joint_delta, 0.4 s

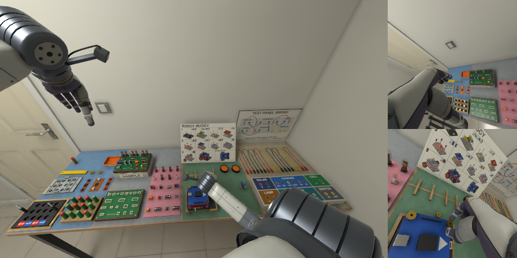R joints -11 22 -4 115 -13 -84 63, 416 -364 93, 0 -1 -100, 61 -79 0, 7, tips 16 33 124, 16 64 124, 6 45 63, -10 41 57, -22 42 51. L joints 107 12 -74 78 68 -96 61, 611 -8 590, 0 0 -100, -100 0 0, 96, tips 15 12 123, 21 -106 124, 4 -106 125, -13 -107 122, -28 -104 102. Torso joints 859. Base. Camera 118 -54 788, 65 -50 -57, -61 -80 0

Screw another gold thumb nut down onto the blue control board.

R416794465486897867155498t499500500i499500501m500499512r500499509l501497509 L500499500500500500500500 B500500500
